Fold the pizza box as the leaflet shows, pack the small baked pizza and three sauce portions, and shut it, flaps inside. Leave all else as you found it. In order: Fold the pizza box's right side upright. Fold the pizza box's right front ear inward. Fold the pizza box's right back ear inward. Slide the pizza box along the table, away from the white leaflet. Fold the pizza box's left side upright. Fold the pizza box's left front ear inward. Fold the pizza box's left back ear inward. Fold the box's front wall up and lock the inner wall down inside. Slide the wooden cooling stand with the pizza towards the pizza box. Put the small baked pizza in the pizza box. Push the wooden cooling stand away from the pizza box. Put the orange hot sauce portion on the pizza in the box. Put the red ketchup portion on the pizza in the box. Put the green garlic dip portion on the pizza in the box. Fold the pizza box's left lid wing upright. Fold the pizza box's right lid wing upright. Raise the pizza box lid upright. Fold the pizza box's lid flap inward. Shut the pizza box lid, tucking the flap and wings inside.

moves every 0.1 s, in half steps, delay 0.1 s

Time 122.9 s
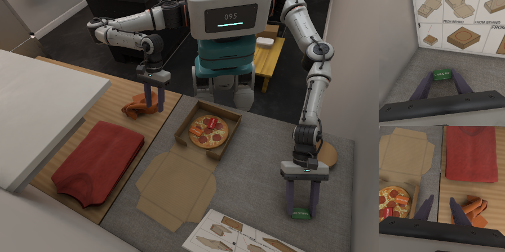C554 R441663397482594471413499550052e391604459 L569691293495571430400500507060e597623409

hold
L500500500500500500496
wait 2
L500464500e515472498
L499428502e530452498
L492418512e535450501
L479428525500502500500e540452507
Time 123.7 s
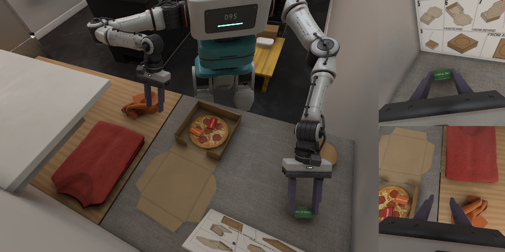C554 R441663397482594471413499550052e391604459 L569683293495571429400500507060e600618409

L458454547500506500500e543460510
L440482567502510501500e539472511
L433494573500510500500
L432498575500510500500
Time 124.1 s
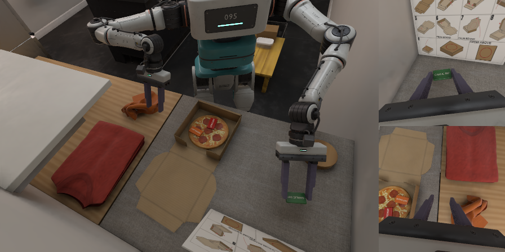C554 R441663397482594471413499550052e391604459 L560672303492571430401500511060e609609410

L431500577502510501500
L431498577502510501500
L432498575500510500500e499490502
L432498575500510500500e493492496
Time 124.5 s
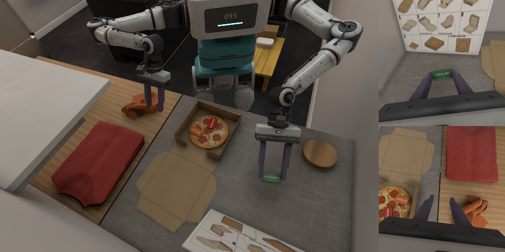C554 R441663397482594471413499550052e391604459 L545671320487571430402500518060e612608412

L431498577502510501500e488496497
L432498575502510501500e481498493
L432500575500510500500e477500492
L431498577500508500500e471498492
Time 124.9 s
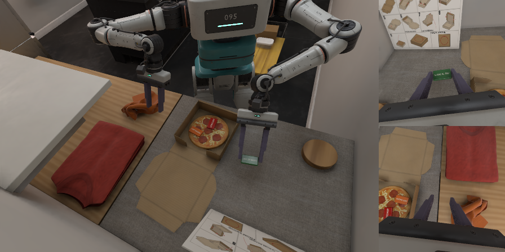C554 R441663397482594471413499550052e391604459 L530671337482571432403500525060e610607411

L431500577500508500500e463496490
L432498575500510500500
L434496575502510501500
L436502574502510501500
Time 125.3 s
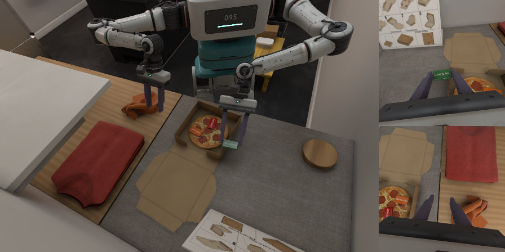C554 R441663397482594471413499550052e391605459 L514670354477570432405500532060e602606409

L446524560500508500500
L459546543500506500500e462528496
L480560521e473532499
L494566507e489536501
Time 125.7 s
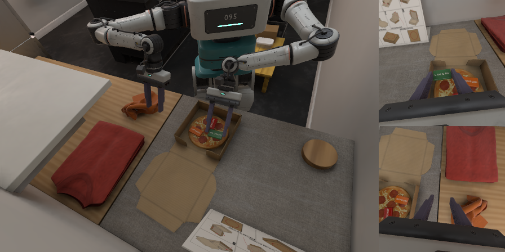C554 R441663397482594471413499550052e391604459 L502675368474571434407500537060e593610407

L500556500
L500536500
L500516500
hold
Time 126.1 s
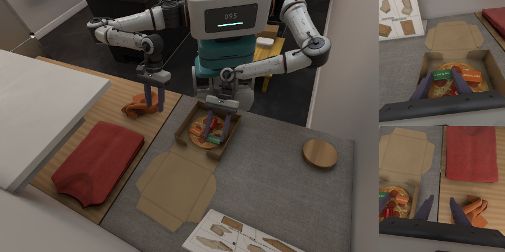C554 R441663397482594471413499550052e391604459 L502687369473571434407500538060e591617408

hold
hold
L500502500500500500516
hold
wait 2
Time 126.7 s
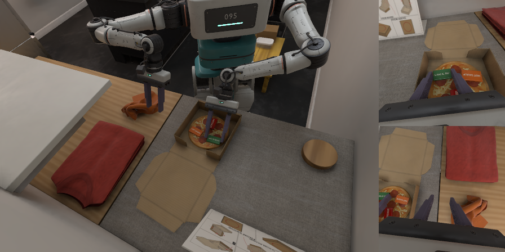C554 R441663397482594471413499550052e391604459 L502687369473570434408500538060e591617408

L502502499
hold
hold
L501500498
L501498498
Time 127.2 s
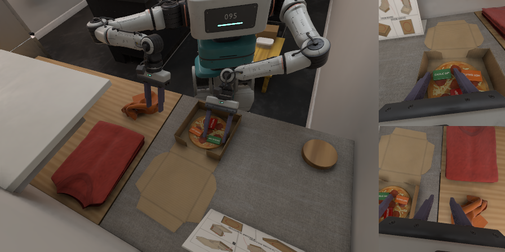C554 R441663397482594471413499550052e391604459 L502687369473570434408500538075e591617408

L501492498
L500478500
L499460502
L499460502
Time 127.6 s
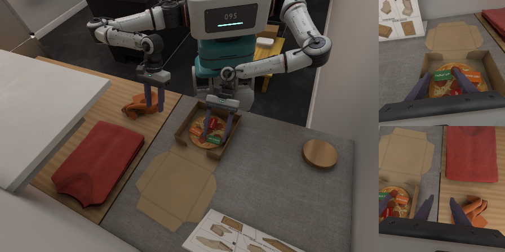C554 R441663397482594471413499550052e391604459 L502684369473570434408500538076e592616407

hold
L499496498
Le496492499
hold
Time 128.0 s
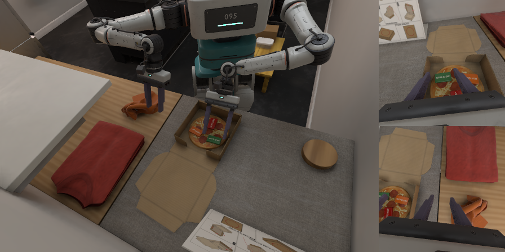C554 R441663397482594471413499550052e391604459 L502680369473571434407500538076e593613407

hold
hold
L500468500
L500442500
